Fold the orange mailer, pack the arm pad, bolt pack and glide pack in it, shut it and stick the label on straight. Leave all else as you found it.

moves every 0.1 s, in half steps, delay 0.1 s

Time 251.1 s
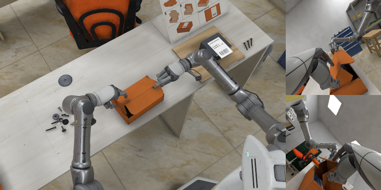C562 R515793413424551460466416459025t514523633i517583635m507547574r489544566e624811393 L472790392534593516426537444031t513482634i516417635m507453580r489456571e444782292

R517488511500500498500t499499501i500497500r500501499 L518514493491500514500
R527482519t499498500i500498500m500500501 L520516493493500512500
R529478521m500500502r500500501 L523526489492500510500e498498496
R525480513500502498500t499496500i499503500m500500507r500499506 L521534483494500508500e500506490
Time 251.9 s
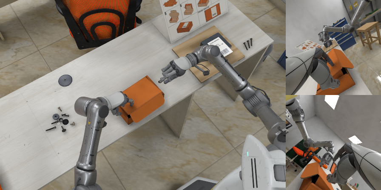C562 R523788417430562463448421467030t513518634i516583635m507547580r489543571e635806397 L477802388524597509423525442031t513482634i516416635m507453580r489456571e444785288

R523484483482530451500 L504508496
R521484483482532449500 L500496500
R519486485484532449500 L496482504
R517484483484532451500 L492466510i501501501
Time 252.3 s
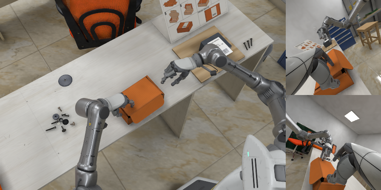C562 R528786414450581468417445492031t513518634i516583635m507547580r489543571e649792404 L477801388524597509422525442031t513482634i516416635m507453580r489456571e444784288

R511484481484532453500 L487452517
R495484480486534461500e483456525 L481444525
R471482477493538472500 L477444531i500501500
R449478472497540482500 L476450533i499501499
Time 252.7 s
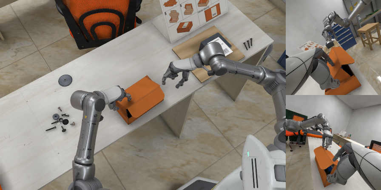C562 R527783410467590470406473520031t513518634i516583635m507547580r489543572e647781410 L473790394524597509422524442031t513482634i517417636m507453580r489456571e443777295

R434476469500540492500 L479462527i499500499
R426476466502542496500 L487474517
R424476464504542496500
R424474464504540496500
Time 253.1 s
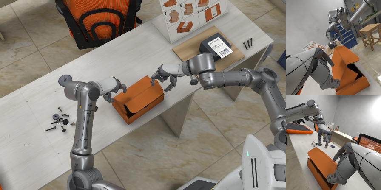C562 R512778404465592480415478548031t513518634i516583635m507547580r489543572e628782412 L470785398524597509422524442031t513482634i516417635m507453580r489456571e444773300

R428476465504540496500 L502498498
R439480471504534498500
R457486480502524498500
R475492487502514498500
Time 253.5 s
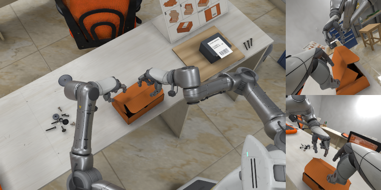C562 R499774399464593491429479567031t513518634i516583635m507547580r489543572e607780410 L470785398524597509422524442031t513482634i516417635m507453580r489456571e444773300

R490496492
hold
R504498500500500500500
R504500500
